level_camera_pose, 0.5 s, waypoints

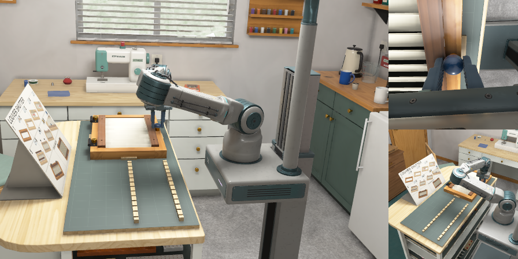R -120 637 1831, 0 100 0, 97 0 25, 29. Base. Camera 708, 2 33 94, 100 -6 0
R470659708500600500597500525029 B500500500

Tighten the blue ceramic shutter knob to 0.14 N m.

R470659708500600500599500513026
